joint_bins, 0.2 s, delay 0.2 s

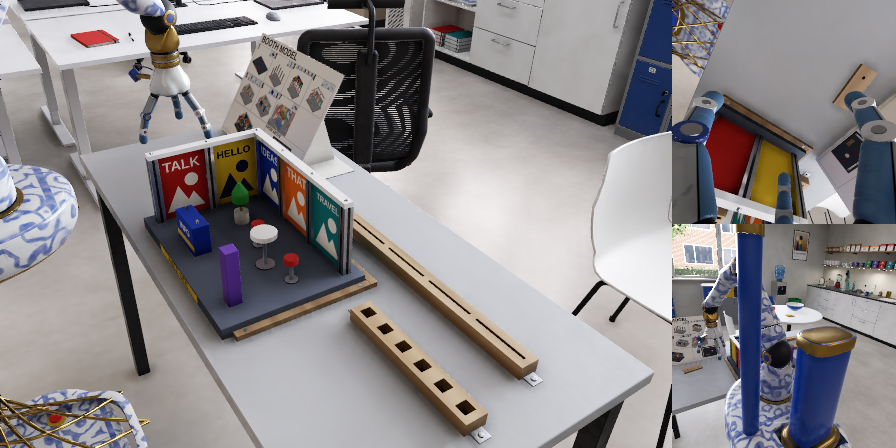R joints -16 27 4 107 -4 44 15, 489 146 168, 3 0 -100, 99 12 3, 142, tips 0 -81 147, 70 40 146, -70 41 147. Torso joints 575. Base. Camera 96 -1129 735, 46 71 -54, 84 -54 2

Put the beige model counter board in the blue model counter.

121 155 128 98 126 133 131 255 128 128 128 128 128 128 128 128 128 128 128 128 128
